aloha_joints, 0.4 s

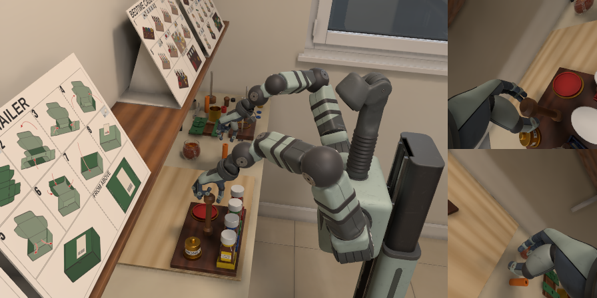R joints 157 50 57 116 77 -11 -23, 462 -265 181, 0 0 -100, 99 -12 0, 14, tips 13 21 104, 13 58 105, 5 37 62, -8 34 55. L joints 159 19 50 115 45 -16 -7, 466 73 164, 0 1 -100, -98 20 0, 43, tips 12 -11 104, 20 -67 105, 6 -67 105, -8 -34 55. Torso joints 534. Base. Camera 320 1165 977, 9 -86 -51, -99 -14 6
[2.772, 0.332, 0.868, 2.015, 0.789, -0.277, -0.121, 0.54, 0.012, -0.011, 0.104, 0.020, -0.067, 0.105, 0.006, -0.067, 0.105, -0.008, -0.034, 0.055, 2.733, 0.869, 0.988, 2.025, 1.338, -0.186, -0.398, 0.17, 0.013, 0.021, 0.104, 0.013, 0.058, 0.105, 0.005, 0.037, 0.062, -0.008, 0.034, 0.055, 0.534, 0.000, 0.000, 0.000]

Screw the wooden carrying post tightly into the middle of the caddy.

[2.748, -0.054, 0.889, 1.776, 1.182, -0.543, 0.562, 0.50, 0.012, -0.014, 0.104, 0.020, -0.065, 0.105, 0.005, -0.065, 0.105, -0.008, -0.034, 0.055, 2.733, 0.867, 0.989, 2.022, 1.339, -0.188, -0.399, 0.17, 0.013, 0.021, 0.104, 0.013, 0.057, 0.105, 0.005, 0.036, 0.061, -0.008, 0.034, 0.055, 0.533, 0.000, 0.000, 0.001]
